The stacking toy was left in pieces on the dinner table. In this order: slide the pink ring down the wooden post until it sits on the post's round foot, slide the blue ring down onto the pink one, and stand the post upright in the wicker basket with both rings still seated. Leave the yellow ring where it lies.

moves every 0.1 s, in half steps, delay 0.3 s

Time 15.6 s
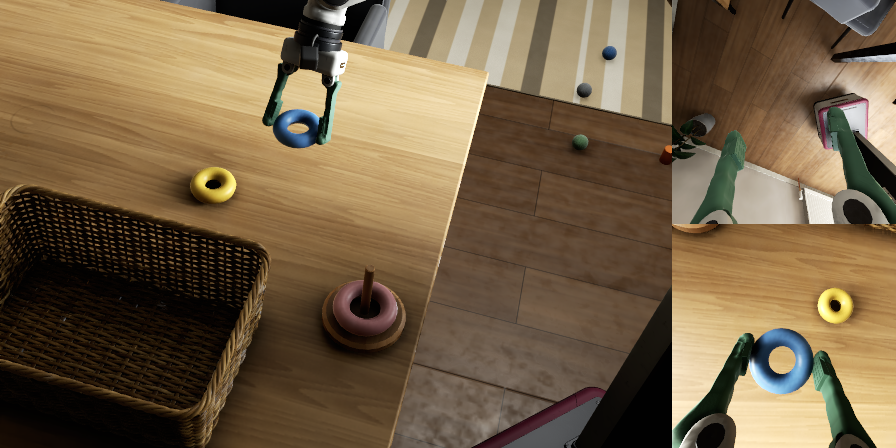C548 R500697467481587455408500539072e567621491 L562675243500600500451500587100e613623275

R530476407498486500500
R530478407498486502500
R530480407500486502500
R530482407500486502500
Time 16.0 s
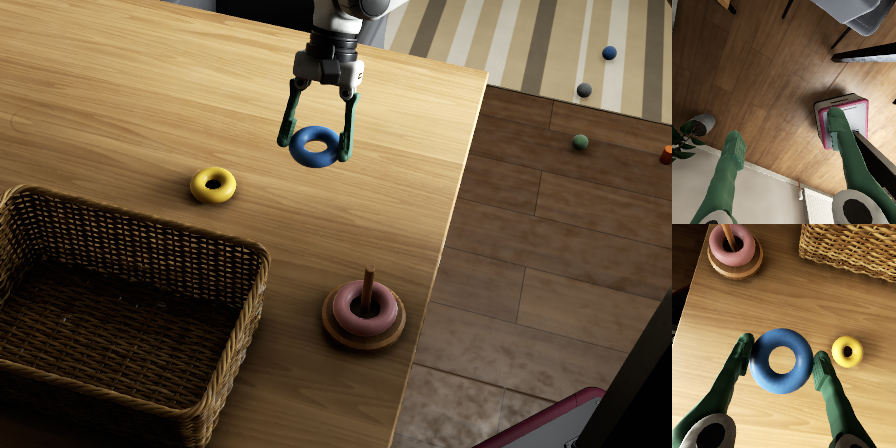C548 R506691450487587453404502530072e569620492 L562675243500600500451500587100e613623275

R530484407500486502500
R530486407498486500500
R530486409498486500500
R530486411498486500500
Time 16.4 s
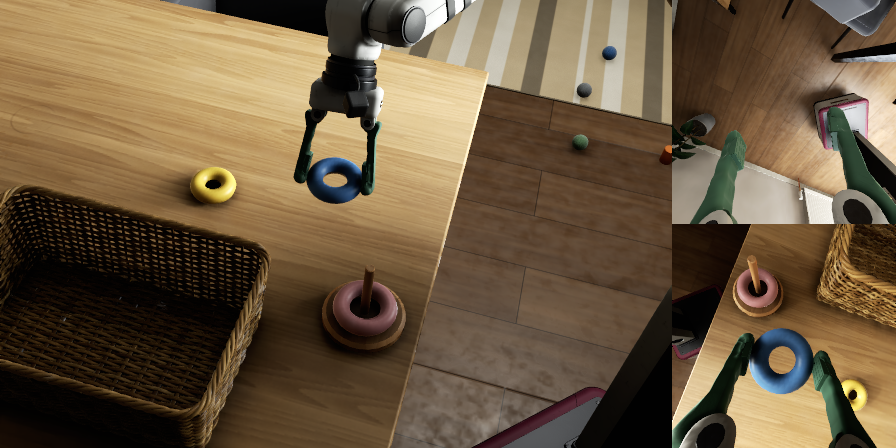C548 R513686429491587452402500519072e571631487 L562675243500600500451500587100e613623275

R526492421498486500500
R521498438498488498500
R515502458500492498500
R507506478
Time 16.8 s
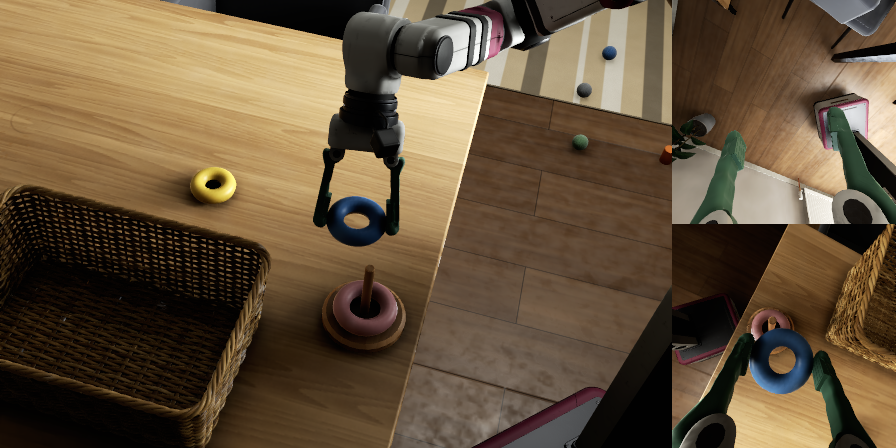C548 R520683409495587450400499509072e573649470 L562675243500600500451500587100e613623275

R504506492500498500500
hold
hold
R500500500
